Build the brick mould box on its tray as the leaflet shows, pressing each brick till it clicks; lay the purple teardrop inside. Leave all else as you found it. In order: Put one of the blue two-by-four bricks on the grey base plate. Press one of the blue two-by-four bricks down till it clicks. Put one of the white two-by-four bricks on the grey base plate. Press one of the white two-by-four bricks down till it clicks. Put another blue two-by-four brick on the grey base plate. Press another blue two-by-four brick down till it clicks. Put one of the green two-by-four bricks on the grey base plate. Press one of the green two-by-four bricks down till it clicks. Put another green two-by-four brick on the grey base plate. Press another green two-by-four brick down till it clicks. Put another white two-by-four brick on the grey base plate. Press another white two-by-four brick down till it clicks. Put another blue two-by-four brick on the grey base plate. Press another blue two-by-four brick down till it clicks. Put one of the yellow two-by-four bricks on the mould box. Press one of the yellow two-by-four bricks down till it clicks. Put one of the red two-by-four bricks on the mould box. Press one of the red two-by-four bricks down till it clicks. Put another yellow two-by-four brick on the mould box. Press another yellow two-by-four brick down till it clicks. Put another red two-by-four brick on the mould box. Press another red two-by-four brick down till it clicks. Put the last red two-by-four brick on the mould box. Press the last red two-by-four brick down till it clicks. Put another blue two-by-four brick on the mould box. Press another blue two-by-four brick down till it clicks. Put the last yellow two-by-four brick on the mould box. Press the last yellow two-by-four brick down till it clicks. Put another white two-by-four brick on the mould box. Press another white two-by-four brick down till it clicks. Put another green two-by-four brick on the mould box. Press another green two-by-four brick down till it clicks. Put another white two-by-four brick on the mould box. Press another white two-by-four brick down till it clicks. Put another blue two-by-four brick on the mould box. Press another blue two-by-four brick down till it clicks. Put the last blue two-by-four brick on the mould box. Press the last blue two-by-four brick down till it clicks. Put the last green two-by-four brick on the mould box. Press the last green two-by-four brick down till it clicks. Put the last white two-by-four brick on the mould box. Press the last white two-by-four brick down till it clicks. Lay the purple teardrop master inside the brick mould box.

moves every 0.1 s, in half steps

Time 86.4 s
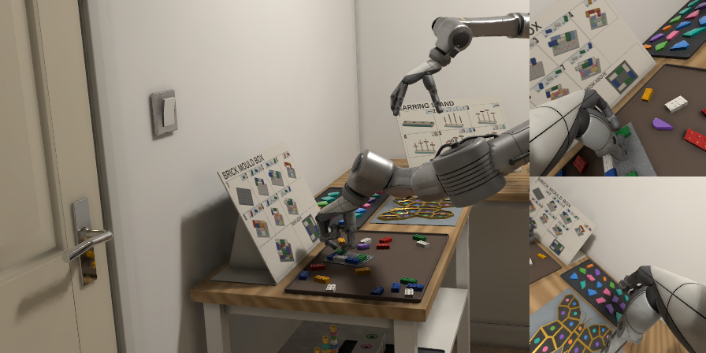C511 R607554755500600500403500522104t509490633i525612635m507613635r489613631e714501778 L537622652502600501581499441005t517464622i519435623m507452571r489455564e589559554

L500494497498502504500i500498500m500501506r500501505
Lt500501500m500500506r500501505
L501498499500500500500i500499501m500500505r500501504
hold
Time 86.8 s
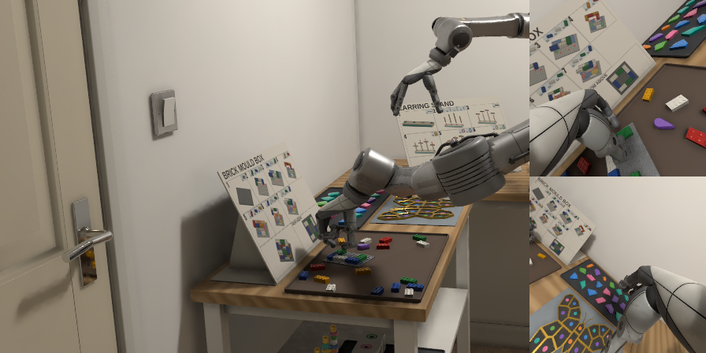C511 R607554755500600500403500522104t509490633i525612635m507613635r489613631e714501778 L537622652500600500580500440007t517466622i519432623m507453578r489456569e589559554

Lm500500502r500500502
Lt500499500i499501500
Lt501495500i500505500
hold
Lt501495500i501505500
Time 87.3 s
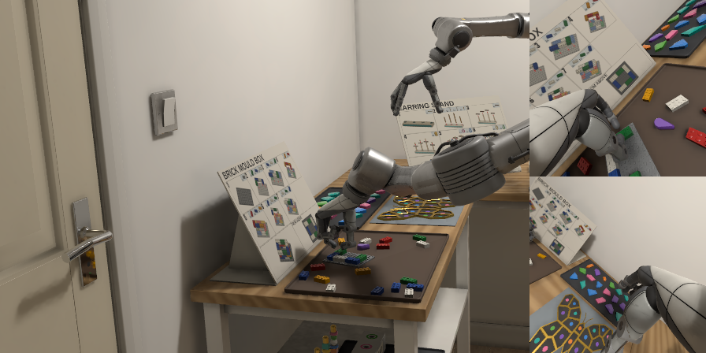C511 R607554755500600500403500522104t509490633i525612635m507613635r489613631e714501778 L537621652500600500580500440002t518462622i519436624m507453580r489456571e589559554

Lt501495500i501505500
Lt501495500i501505500
Lt501495500i500505500
Lt500499500i500501499
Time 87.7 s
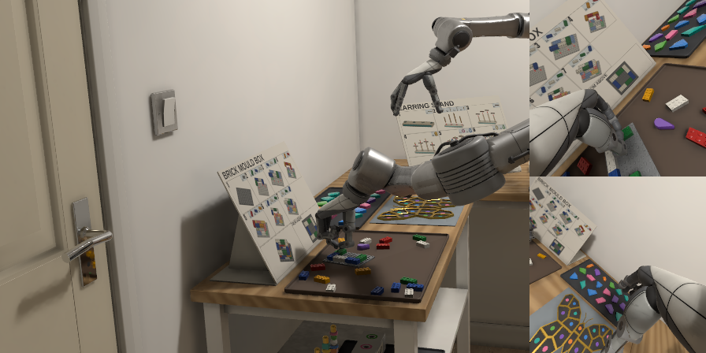C511 R607554755500600500403500522104t509490633i525612635m507613635r489613631e714501778 L537621652500600500580500440000t519456622i520441624m507453580r489456571e589559554

L501500499t501494498i501507497m500500499r500500499
L503510497t502486494i503515492m500500497r500500497
L503518497t502478489i504521486m500500496
L502524496t502483492i504516490m500500496r500500497
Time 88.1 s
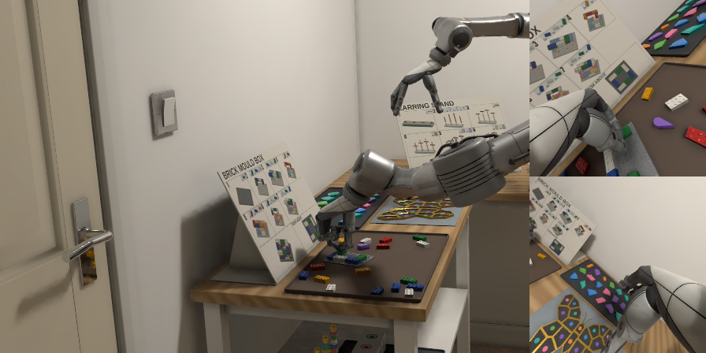C511 R607554755500600500403500522104t509490633i525612635m507613635r489613631e714501778 L537623652500600500580500440000t519454622i520444622m507453577r489456569e589560554

L502530496t502490496i502509495m500500497r500500497e503510509
L503534497t503484493i503515492m500500497r500500497
L503536497t504479490i504519489m500500497r500499497
Lt502478490m500500497r500499497
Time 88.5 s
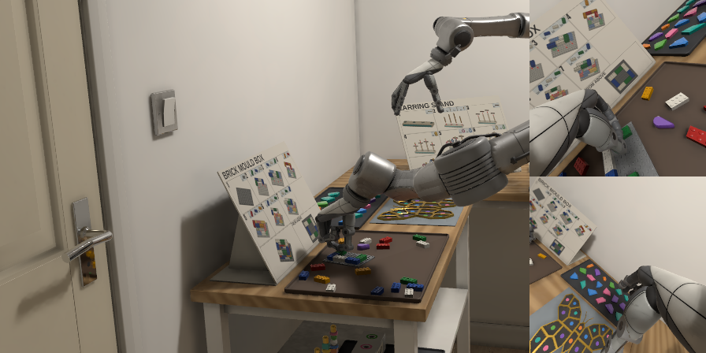C511 R608554755500600500403500522104t509490633i525612635m507613635r489613631e714501778 L537624652499600501580501440000t519455620i520445620m507453573r489456565e589560554

Lt502479492i503517491m500500497r500499497
Lt501483495i502514494m500500497r500499497
Lt501487497i502510497m500499498
L504532496t501489497i501508498r500499500
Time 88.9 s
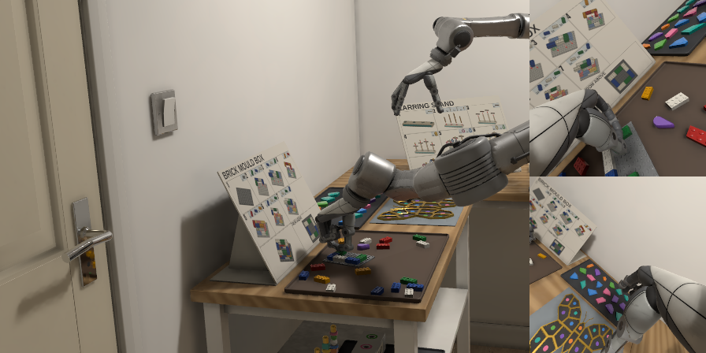C511 R607554755500600500403500522104t509490633i525612635m507613635r489613631e713502778 L537624652500600501580501440000t519455620i521446620m507453570r489455562e589560555

L504514496t500494499i500503500m500500502r500501503
L504494496t499505502i499492503m500500505r500501506
L504480496t498512502i498486503m500500509r500501506
L506468497t498512502i498486503m499500508r500501506
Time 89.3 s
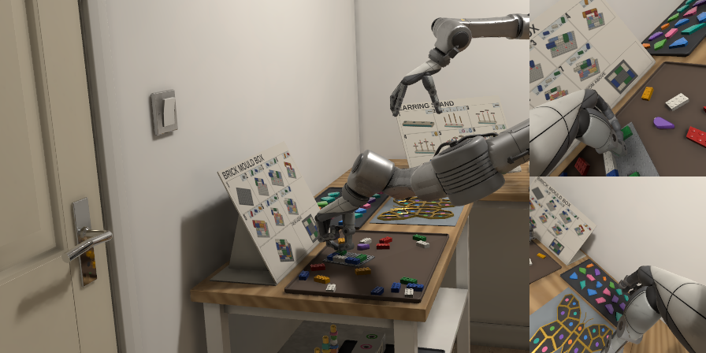C511 R606554755500600500403500522104t509490633i525612635m507613635r489613631e714501778 L537623652501600500580499440000t518460621i519439623m507453574r489455567e589559554

L514454509501502501500r500501505
L524446522500506500500r500501503
L539452543500510500500m500500501
L554468562500510500500e488486542
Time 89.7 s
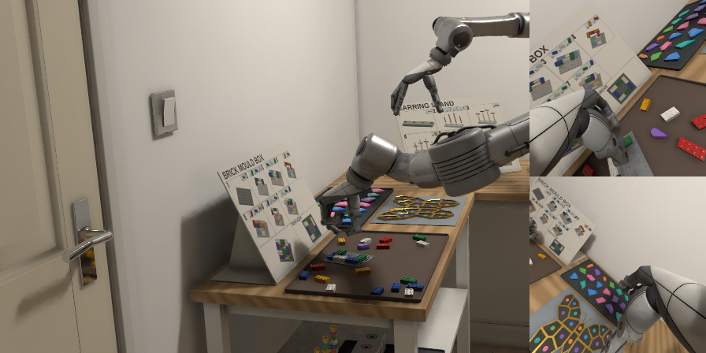C511 R607554755500600500403500522104t509490633i525612635m507613635r489613631e714501778 L541613657500600500578500437010t517468622i518430624m506453580r489457571e587555555

L561492572500510500500
L559510568500510500500
L547522552500508500500
L530524532500506500500
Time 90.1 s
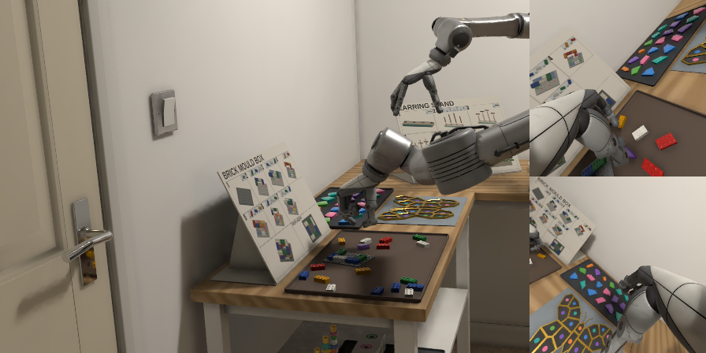C511 R607554755500600500403500522104t509490633i525612635m507613635r489613631e714501778 L553614671500600500574500432011t517468622i518430624m507453580r489457571e587557565

L515518513
L506506503
hold
hold
hold
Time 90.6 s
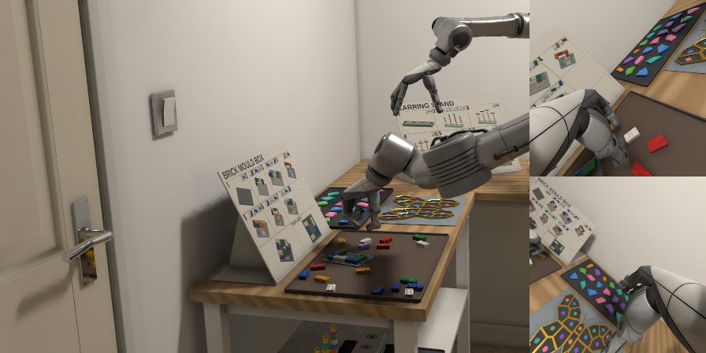C511 R607554755500600500403500522104t509490633i525612635m507613635r489613631e714501778 L554616673500600500573500431011t517468622i518430624m507453580r489457571e587559567

L507510504500496500500
L511522512500492500500
L512530513500492500500
L508528509
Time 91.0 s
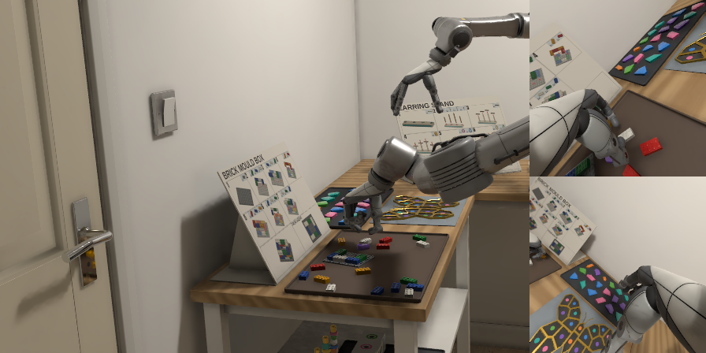C511 R607554755500600500403500522104t509490633i525612635m507613635r489613631e714501778 L556620675500600500575500434011t517468622i518430624m507453580r489457571e589562570

L506524503
L503518497
L502510496
L501506499
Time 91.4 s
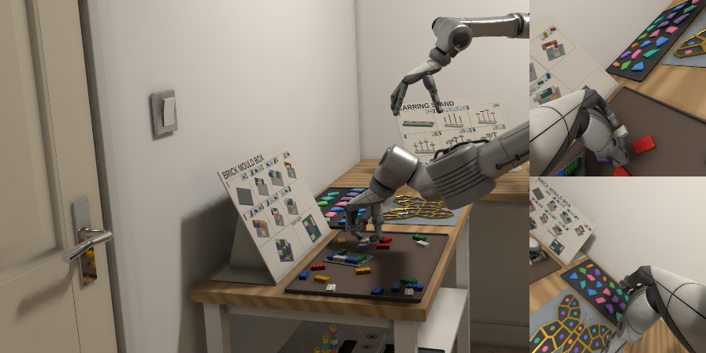C511 R607554755500600500403500522104t509490633i525612635m507613635r489613631e714501778 L556625675500600500576500435011t517468622i518430624m507453580r489457571e590565570

hold
hold
hold
hold
Lt501496500i500504500
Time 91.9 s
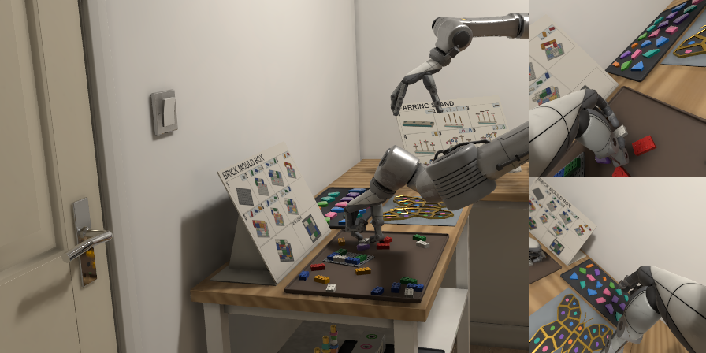C511 R607554755500600500403500522104t509490633i525612635m507613635r489613631e714501778 L556625675500600500576500435011t517468622i518430624m507453580r489457571e590565571

Lt501495500i500505500
Lt501495500i500506500
Lt500498499i500502499
Lt501496499i501505498m500500498r500500498
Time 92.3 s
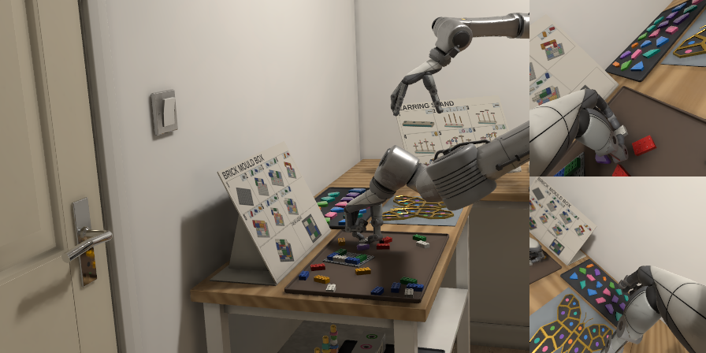C511 R607554755500600500403500522104t509490633i525612635m507613635r489613631e714501778 L556625675500600500576500435004t517463622i518435624m507453580r489457571e590565571

Lt500496499m500500496r500500497
L503494497t500496499r500500497
L503490497m500500497r500500497
L501482499t500496499m500500497r500500497e494486503
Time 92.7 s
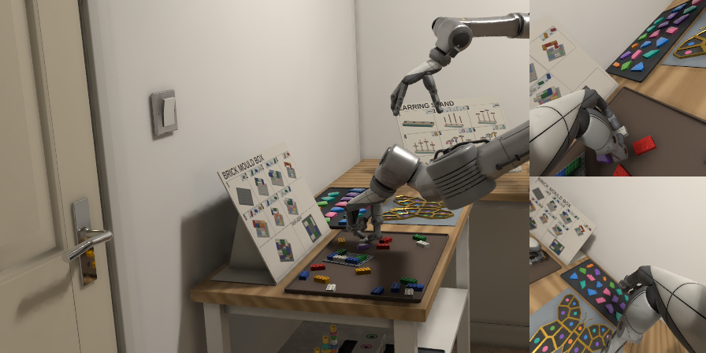C511 R607554755500600500403500522104t509490633i525612635m507613635r489613631e714501778 L557624675500600500576500435002t518462622i519436623m507453575r489457568e590565570

L501472499m500500497r500500497e492480500
L500464494501510501500m500500497r500499497e488472490
L497464489503528500500
L491462479504546499500
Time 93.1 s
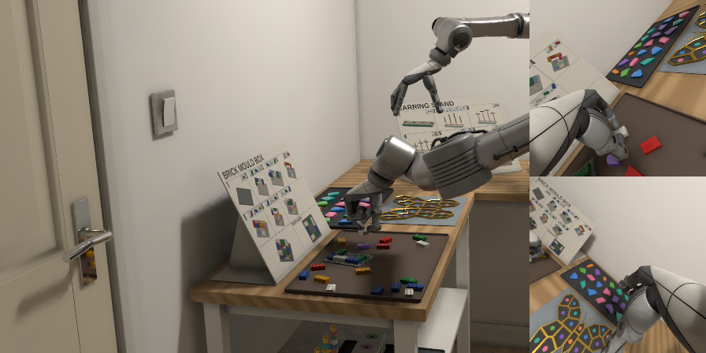C511 R607554755500600500403500522104t509490633i525612635m507613635r489613631e714501778 L556617674500600501567501426001t518462622i519436623m507453572r489456564e588559568

L488462467503558497500
L485466456503566497500
L481476449503568497500
L476486446504566496500
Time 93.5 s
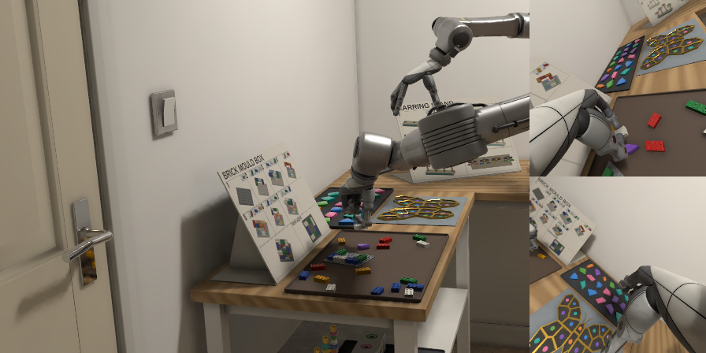C511 R607554755500600500403500522104t509490633i525612635m507613635r489613631e714501778 L553612666502600502527501404001t518462622i519436623m507453572r489456564e583544558

L476492446504566496500
L477500447504566496500
L480510450503568494500
L484522454503566494500
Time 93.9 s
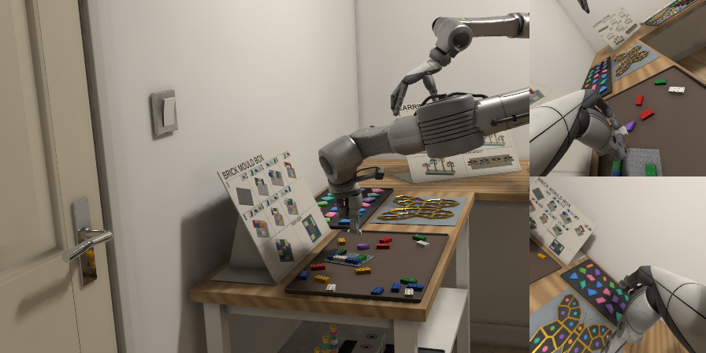C511 R607554755500600500403500522104t509490633i525612635m507613635r489613631e714501778 L547613655505600503480504402001t518462622i519436623m507453572r489456564e582539558

L487528463502564496500
L491530470499556496500
L496528479499544496500
L499520487500528497500
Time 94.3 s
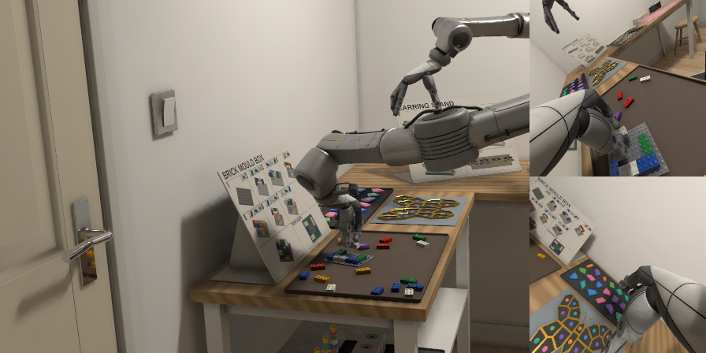C511 R607554755500600500403500522104t509490633i525612635m507613635r489613631e714501778 L545619650508600501447505415001t518462622i519436623m507453572r489456564e583547569

hold
L503500497499504499500
L503498497
hold
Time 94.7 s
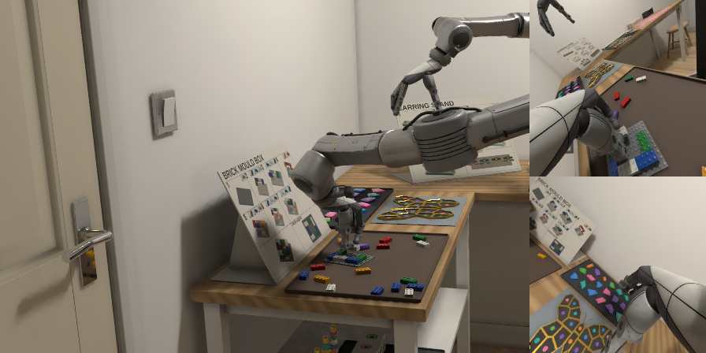C511 R607554755500600500403500522104t509490633i525612635m507613635r489613631e714501778 L545620650509600500445506417001t518462622i519436623m507453572r489456564e584548572

hold
hold
L506500500491500505500
L507502502484500510500
L506504503484500510500
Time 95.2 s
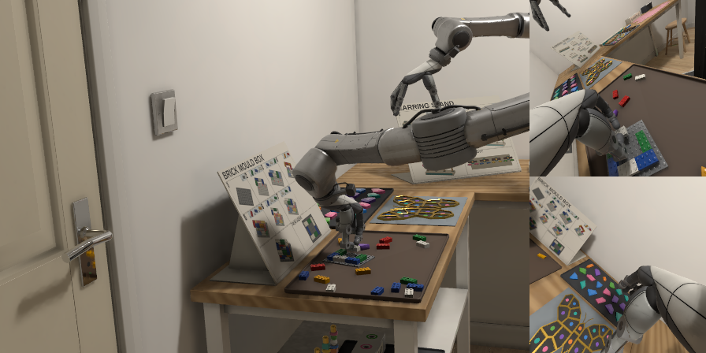C511 R607554755500600500403500522104t509490633i525612635m507613635r489613631e714501778 L546621650506600495444499417001t518462622i519436623m507453572r489456564e583546573

L503510503487500507500
L498510504493500504500e501492527
L497508506e504498524
L497504503
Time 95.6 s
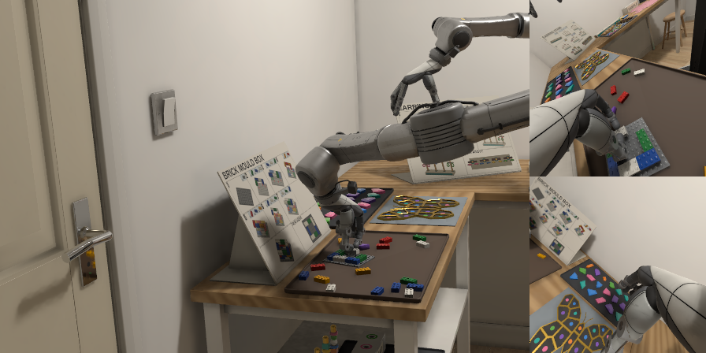C511 R607554755500600500403500522104t509490633i525612635m507613635r489613631e714501778 L545623651503599489445492417001t518462622i519436623m507453572r489456564e583545577

L499508499
L499504496
L497502494
L496502493504500499500
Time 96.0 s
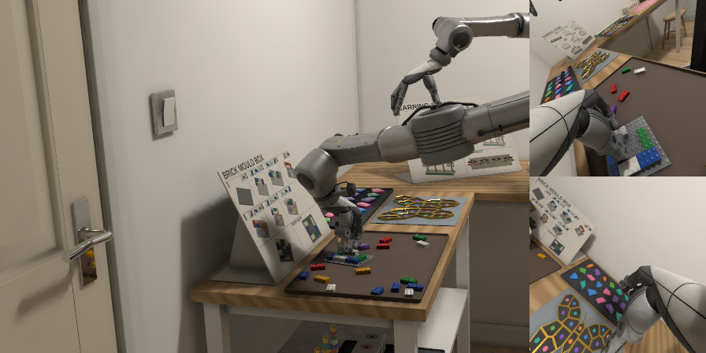C511 R607554755500600500403500522104t509490633i525612635m507613635r489613631e714501778 L545623651503599489445492417002t518462622i519436623m507453572r489456564e583546578

L495502491507500496500
hold
L499500493
L502500496
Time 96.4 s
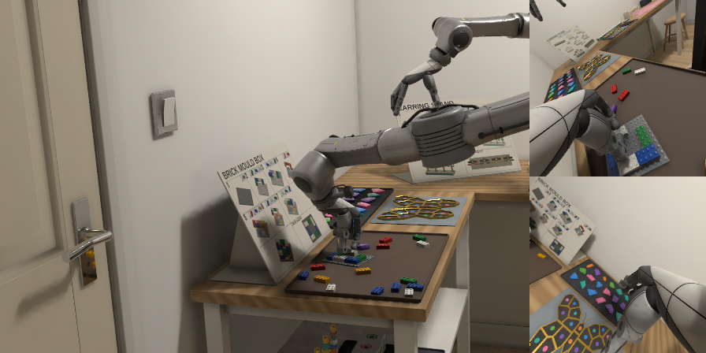C511 R607554755500600500403500522104t509490633i525612635m507613635r489613631e714501778 L544624651505600492444496417001t518462622i519436623m507453572r489456564e584547578

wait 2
Lt500498499i500502500
L502498496t500501500i500501500
Li500499500
L501496499503500500500
L501490501510506504500t500502500i500498500
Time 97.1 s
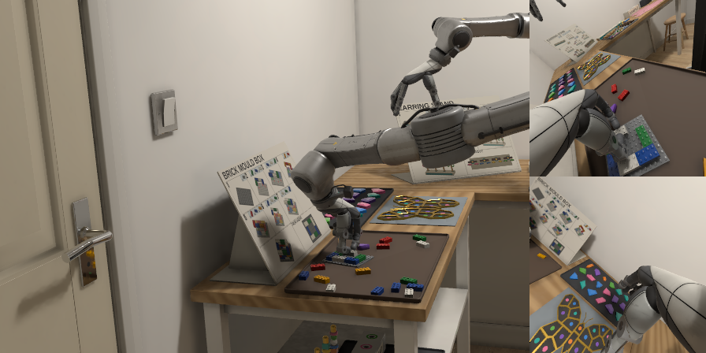C511 R607554755500600500403500522104t509490633i525612635m507613635r489613631e714501778 L544623650505600492445496417002t518462622i519435623m507453572r489456564e584547577

L501484504515510510500i500498500
L500486503512508510500t500503500m500500503r500501503
Lm500500506r500501505
Lm500500506r500501505
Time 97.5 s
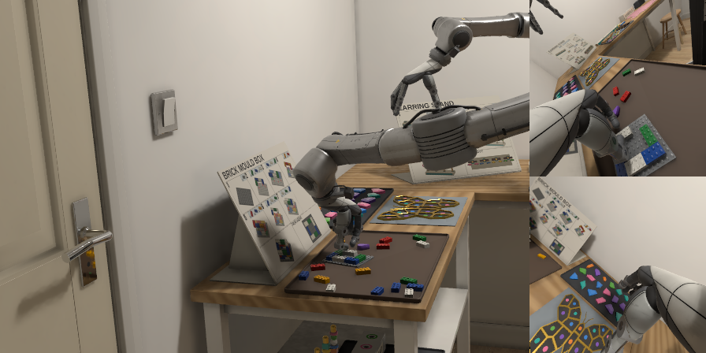C511 R607554755500600500403500522104t509490633i525612635m507613635r489613631e714501778 L543621652499600500441499420006t517465622i519433623m507453575r489457567e583547573

Lt500501500i499499500m500500505r500500504
Lt500498500i499501500m500500503r500500503
Lt501495500i500504500
hold
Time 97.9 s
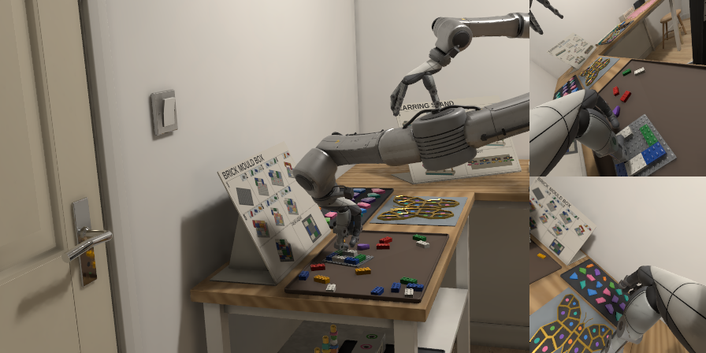C511 R607554755500600500403500522104t509490633i525612635m507613635r489613631e714501778 L543622652499600500441499420004t517464622i518434623m507453580r489457571e583547573

Lt501495500i501504500
Lt501495500i501504500
Lt501495500i500504500
Lt501495500i500504500
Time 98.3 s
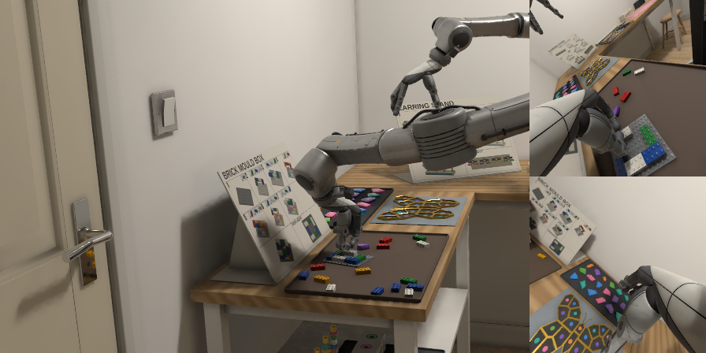C511 R607554755500600500403500522104t509490633i525612635m507613635r489613631e714501778 L543622652499600500441499420000t518457622i519439624m507453580r489457571e583547573

Li500504500
L503500497i500505500
L503508497i500501500
L503518497t501492497i501506496m500500499r500500499
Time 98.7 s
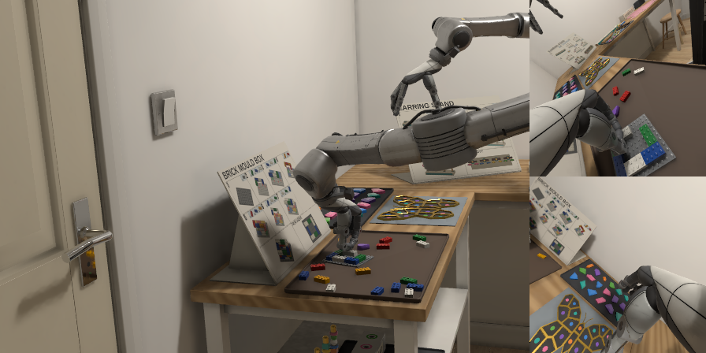C511 R607554755500600500403500522104t509490633i525612635m507613635r489613631e714501778 L543622652499600500441500419000t519455623i519442624m507453580r489457571e584547573

L503522497t501495498i501503498m500500496r500500497
L502530496t501488495i502510495
L502534496t502480491i503518490m500500497r500500497
L502536496t502481492i503518490m500500497r500500497
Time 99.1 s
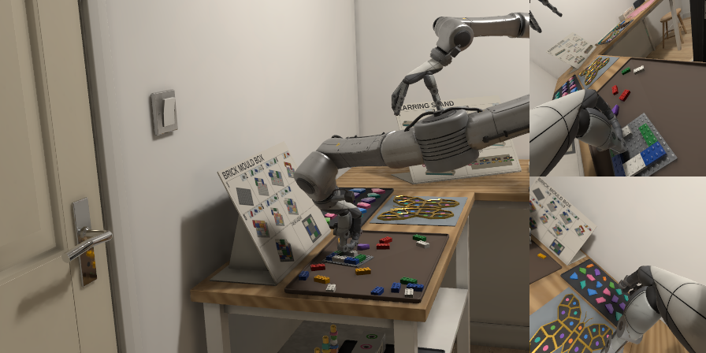C511 R608554755500600500403500522104t509490633i525612635m507613635r489613631e714501778 L543623652499600500441500420000t519453620i520443621m507453576r489457568e584549575

L502536493t502481493i503518491m500500497r500500497
Lt502480493i503519491m500500497r500500497
Lt499504503i499498503m500500506r500500505
Lt500496499i501506498m500500505r500500504
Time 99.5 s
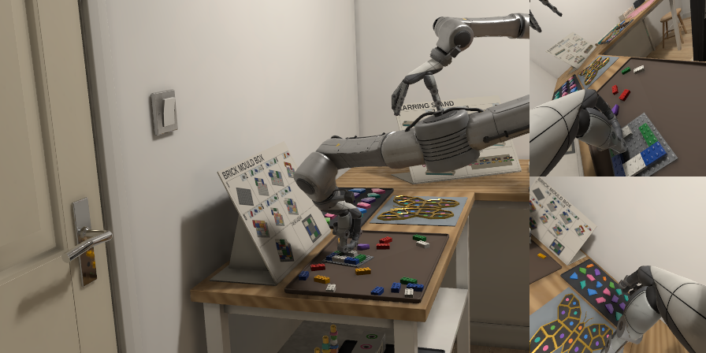C511 R608554755500600500403500522104t509490633i525612635m507613635r489613631e713501778 L543624652499600500441500420000t519453619i520443620m507453574r489457566e584549576

L502530493t500491497i501509496m500500502r500499502
L502510493t499496499i500504499m500500499r500499499
L502490490t498506503i499495503m500500501r500500501e495488491
L502476493501500499500t497514504i498488504r500501503
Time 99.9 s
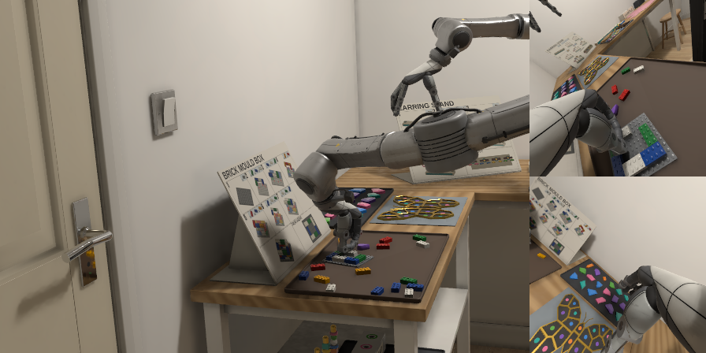C511 R607554755500600500403500522104t509490633i525612635m507613635r489613631e713502778 L543624652500600499441499420000t519455619i520442620m507453577r489456569e584548575

L503466492503498500500t497514503i498488503m500500502
L506460478501482501500t498509502m500500502
L507458455500462500500
L509462431500448500500
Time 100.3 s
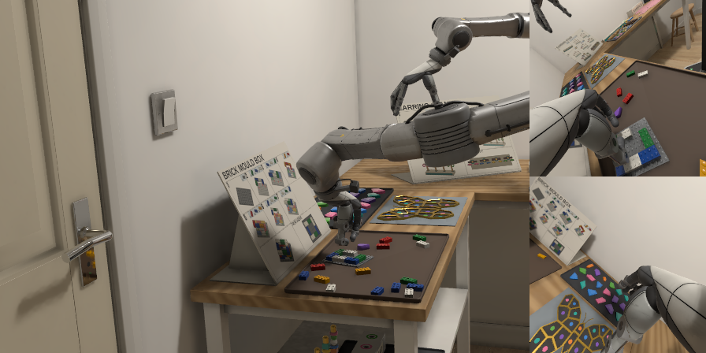C511 R607554755500600500403500522104t509490633i525612635m507613635r489613631e714500778 L543616648499600500451499413010t517468622i518430623m507453580r489457571e583543563

L511470413500438500500e517460365
L511478404501434499500e527454366
L512484403501434499500
L512490403501434499500
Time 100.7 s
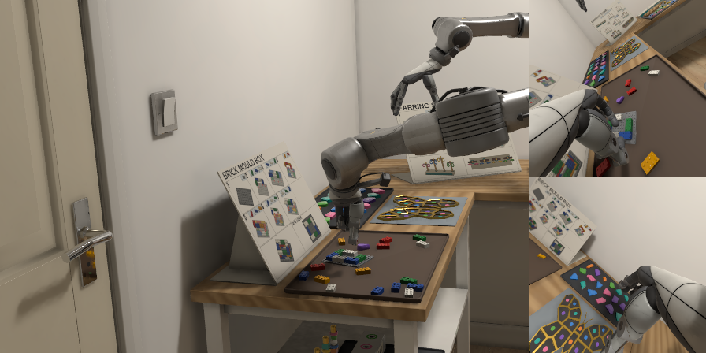C511 R607554755500600500403500522104t509490633i525612635m507613635r489613631e714501778 L545612629499600499495499400010t517468622i518430623m507453580r489457571e588534535

L514494404501434499500
L514498404501436499500
L514502404501436501500
L512506403501434501500
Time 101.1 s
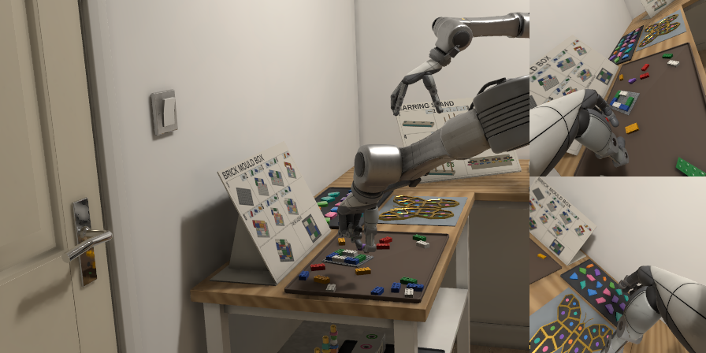C511 R607554755500600500403500522104t509490633i525612635m507613635r489613631e714501778 L547611610500600500540500408010t517468622i518430623m507453580r489457571e599531515

L511512404500434500500
L509516408500436500500
L508520415500440500500
L506520431500450500500
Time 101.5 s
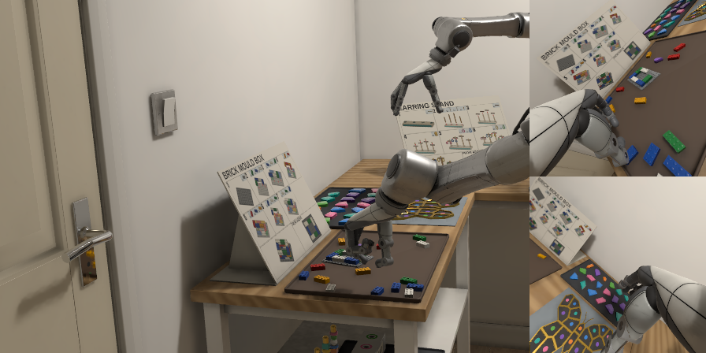C511 R607554755500600500403500522104t509490633i525612635m507613635r489613631e714501778 L549614591500600500576500435010t517468622i518430623m507453580r489457571e612538501

L503518451500464500500
L502512473499480501500
hold
hold
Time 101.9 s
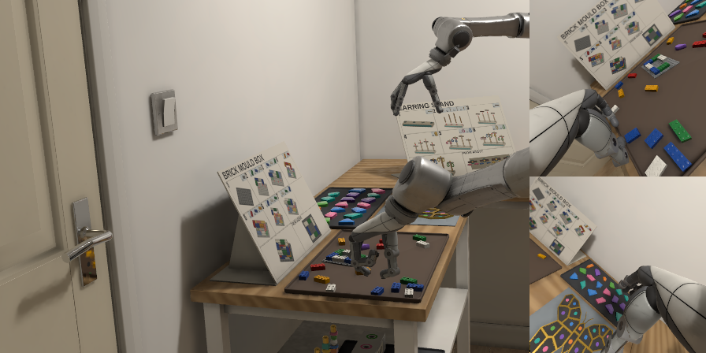C511 R607554755500600500403500522104t509490633i525612635m507613635r489613631e714501778 L549616585499600500586501449010t517468622i518430623m507453580r489457571e616542498

hold
hold
L507510510
L512522519500500497500
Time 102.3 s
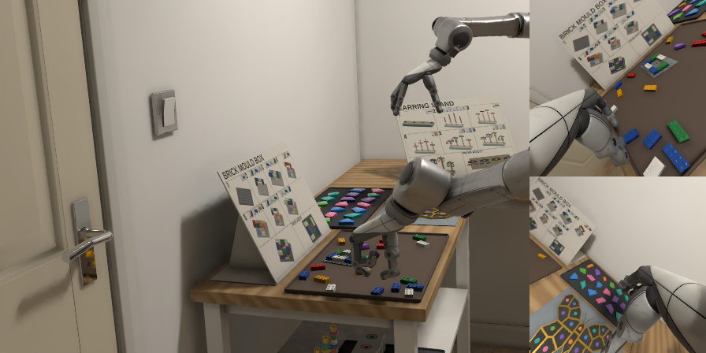C511 R607554755500600500403500522104t509490633i525612635m507613635r489613631e714501778 L550618586500600500586500448010t517468622i518430623m507453580r489457571e616542498

L512530519
L508530512500500500500
L506526506
L504518502
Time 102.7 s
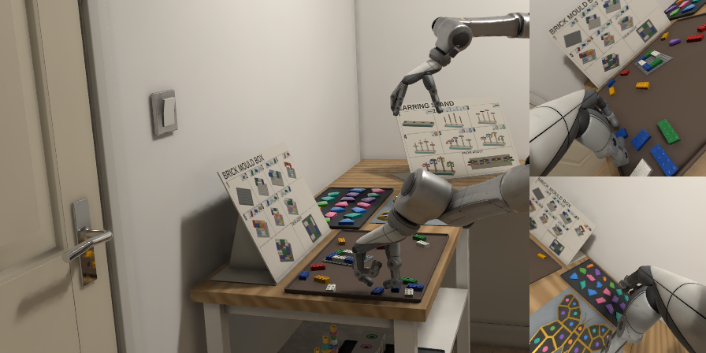C511 R607554755500600500403500522104t509490633i525612635m507613635r489613631e714501778 L551623588500600500586500448010t517468622i518430623m507453580r489457571e615548500

L503512500
L501506499
L501502499
hold
hold
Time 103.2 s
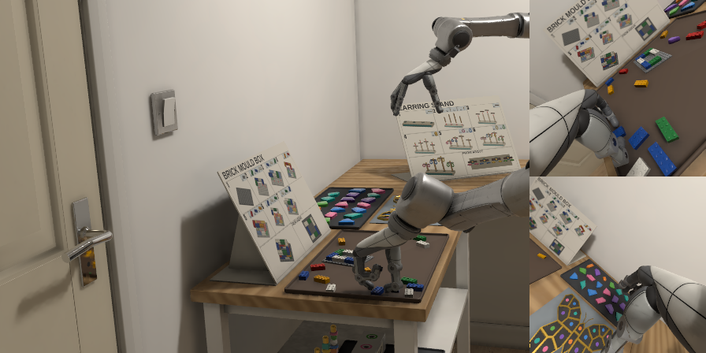C511 R607554755500600500403500522104t509490633i525612635m507613635r489613631e714501778 L552625588500600500586500448010t517468622i518430623m507453580r489457571e615549501

hold
Lt500496500i500503501
Lt501495500i501504501
Lt501494500i501505500
Lt500499499i500502499
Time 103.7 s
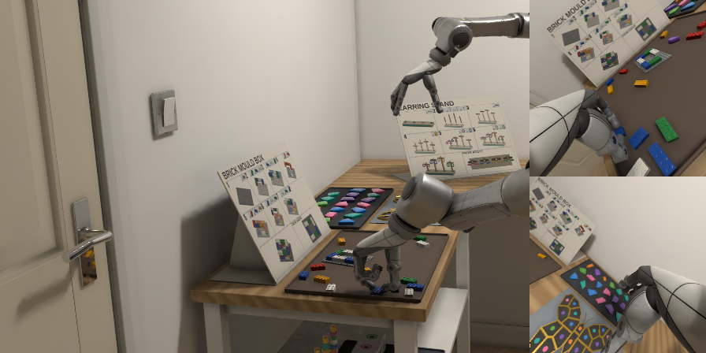C511 R607554755500600500403500522104t509490633i525612635m507613635r489613631e714501778 L552625588500600500586500448003t517463623i519434624m507453580r489457571e615549501

Lt500496499i500505498m500500499r500499499
Lt500496498m500500496r500500497
L501496499r500500497
L501490499t500496499m500500496r500500497
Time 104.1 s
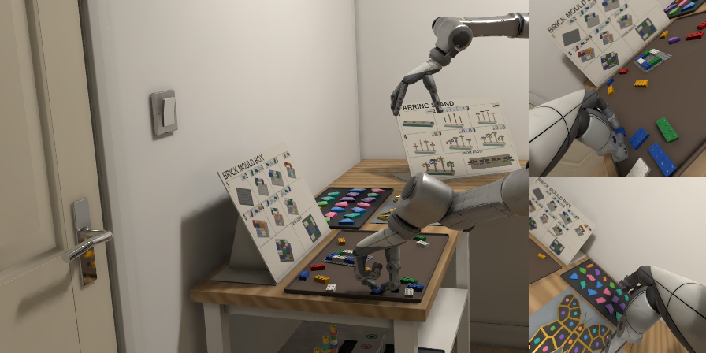C511 R607554755500600500403500522104t509490633i525612635m507613635r489613631e714501778 L552625588500600500586500448002t518462622i519436623m507453576r489457569e615549501

L501482499m500500497r500500497
L501472499m500500497r500500497
L503464509500490500500t500497499m500500497r500499497
L501458524501474501500
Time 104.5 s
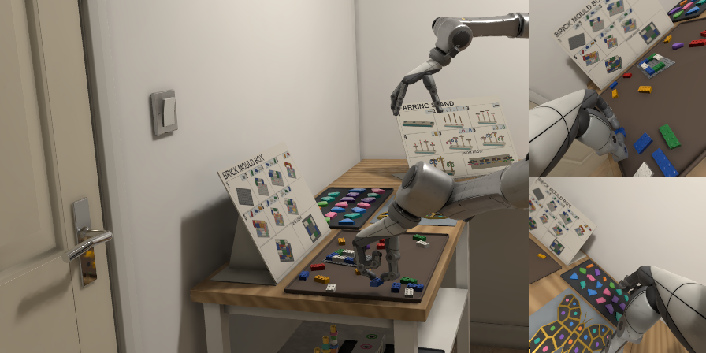C511 R607554755500600500403500522104t509490633i525612635m507613635r489613631e714501778 L552619590500600500588500453001t518462622i519436623m507453573r489456565e615547500

L499460545503460500500e469524537
L498466565503448500500e453538561
L500472578501442501500
L501480585501440501500
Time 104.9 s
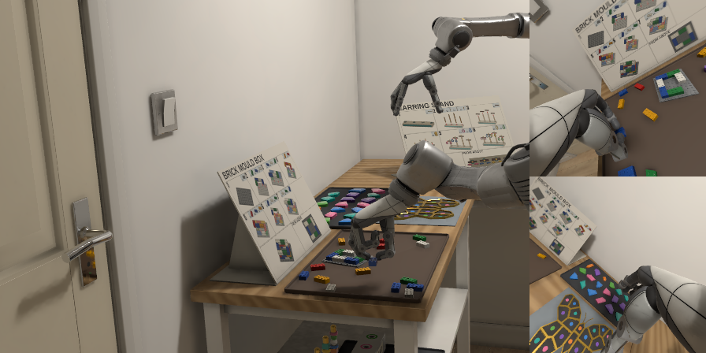C511 R607554755500600500403500522104t509490633i525612635m507613635r489613631e714501778 L551612603499600502599501488001t518462622i519436623m507453572r489456564e607554511

L501488588503438503500
L501494588503438503500e449556632
L501498588500440503500
L499502586500440503500
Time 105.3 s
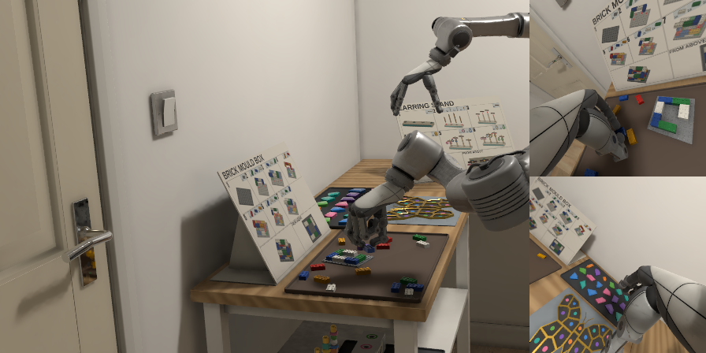C511 R607554755500600500403500522104t509490633i525612635m507613635r489613631e714501778 L551611621497600503595502531001t518462622i519436623m507453572r489456564e597566537

L501508588500440503500
L501514588501438504500e487534651
L502522584500440503500e475490639
L501528576500444503500e465448625
